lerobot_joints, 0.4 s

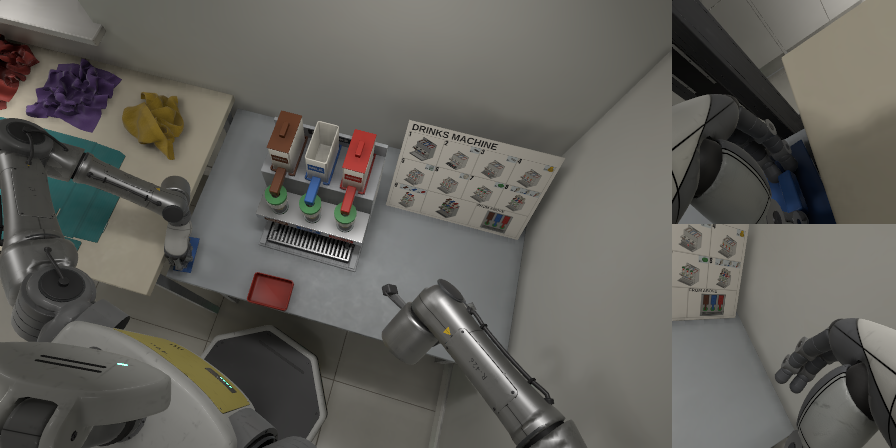R joints 106 84 -111 134 -120 76 -69, 475 -330 342, 0 0 -100, 82 -57 0, 66, tips 12 9 134, 26 92 136, 7 92 135, -11 43 71. L joints 46 74 -95 120 97 -57 -111, 291 358 29, -1 0 -100, 90 44 0, 35, tips 14 -25 134, 26 -76 136, 6 -76 135, -11 -44 68. Torso joints 783. Base. Camera 259 -214 1271, 27 18 -94, 55 -83 0
{"right_j1.pos": 106.0, "right_j2.pos": 84.5, "right_j3.pos": -110.7, "right_j4.pos": 133.9, "right_j5.pos": -119.9, "right_j6.pos": 75.9, "right_j7.pos": -68.7, "right_grip.pos": 64, "right_thumb_x.pos": 11.8, "right_thumb_y.pos": 9.4, "right_thumb_z.pos": 134.1, "right_index_x.pos": 26.2, "right_index_y.pos": 91.6, "right_index_z.pos": 135.5, "right_middle_x.pos": 7.0, "right_middle_y.pos": 92.2, "right_middle_z.pos": 135.5, "right_ring_x.pos": -10.6, "right_ring_y.pos": 43.4, "right_ring_z.pos": 71.1, "left_j1.pos": 45.9, "left_j2.pos": 73.9, "left_j3.pos": -95.1, "left_j4.pos": 120.4, "left_j5.pos": 96.7, "left_j6.pos": -57.4, "left_j7.pos": -110.5, "left_grip.pos": 33, "left_thumb_x.pos": 14.4, "left_thumb_y.pos": -24.8, "left_thumb_z.pos": 133.9, "left_index_x.pos": 25.8, "left_index_y.pos": -75.9, "left_index_z.pos": 135.6, "left_middle_x.pos": 6.2, "left_middle_y.pos": -75.5, "left_middle_z.pos": 135.2, "left_ring_x.pos": -10.8, "left_ring_y.pos": -43.6, "left_ring_z.pos": 67.7, "t1.pos": 782.7, "forward.pos": 0.0, "left.pos": 0.0, "turn_left.pos": 0.0}

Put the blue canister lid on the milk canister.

{"right_j1.pos": 106.0, "right_j2.pos": 84.5, "right_j3.pos": -110.7, "right_j4.pos": 133.9, "right_j5.pos": -119.9, "right_j6.pos": 75.9, "right_j7.pos": -68.7, "right_grip.pos": 64, "right_thumb_x.pos": 11.6, "right_thumb_y.pos": 8.9, "right_thumb_z.pos": 134.1, "right_index_x.pos": 26.1, "right_index_y.pos": 91.4, "right_index_z.pos": 135.6, "right_middle_x.pos": 6.9, "right_middle_y.pos": 92.0, "right_middle_z.pos": 135.5, "right_ring_x.pos": -10.6, "right_ring_y.pos": 43.3, "right_ring_z.pos": 71.1, "left_j1.pos": 50.1, "left_j2.pos": 78.5, "left_j3.pos": -92.5, "left_j4.pos": 126.9, "left_j5.pos": 99.7, "left_j6.pos": -61.5, "left_j7.pos": -108.0, "left_grip.pos": 19, "left_thumb_x.pos": 15.3, "left_thumb_y.pos": -38.7, "left_thumb_z.pos": 130.9, "left_index_x.pos": 24.7, "left_index_y.pos": -66.8, "left_index_z.pos": 133.5, "left_middle_x.pos": 6.9, "left_middle_y.pos": -67.8, "left_middle_z.pos": 133.3, "left_ring_x.pos": -10.7, "left_ring_y.pos": -44.6, "left_ring_z.pos": 62.6, "t1.pos": 782.7, "forward.pos": 0.0, "left.pos": 0.0, "turn_left.pos": 0.0}
